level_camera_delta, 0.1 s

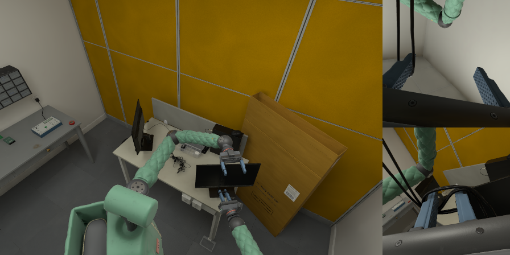R 222 1198 688, -28 -2 96, 93 24 28, 27. L 255 960 670, 14 0 -99, 99 0 14, 93. Camera 1793, 2 69 72, 100 -3 0

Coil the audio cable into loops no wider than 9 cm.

R499500500508500475501 L499507502
